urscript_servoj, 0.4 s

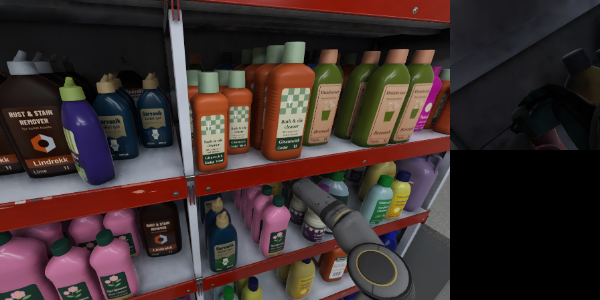R joints -126 -56 -104 70 8 14 20, 711 -12 1248, 48 86 -17, 88 -48 3, 25, tips 13 20 104, 20 57 105, 6 57 105. Torso joints 586. Base. Head -7 24. Camera 33 146 1593, 91 -12 -41, -13 -99 0
servoj([-2.2007, -0.9836, -1.8223, 1.2168, 0.1373, 0.2447, 0.3519])
rq_move(177)
set_thumb([0.013, 0.020, 0.104])
set_index([0.020, 0.057, 0.105])
set_middle([0.006, 0.057, 0.105])
set_torso([0.586])
set_base([0.000, 0.000, 0.0000])
set_head([-0.1264, 0.4200])

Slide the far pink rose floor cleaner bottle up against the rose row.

servoj([-2.1954, -0.9869, -1.8174, 1.2258, 0.1366, 0.2391, 0.3470])
rq_move(161)
set_thumb([0.013, 0.017, 0.105])
set_index([0.020, 0.060, 0.106])
set_middle([0.006, 0.060, 0.106])
set_head([-0.1236, 0.4209])
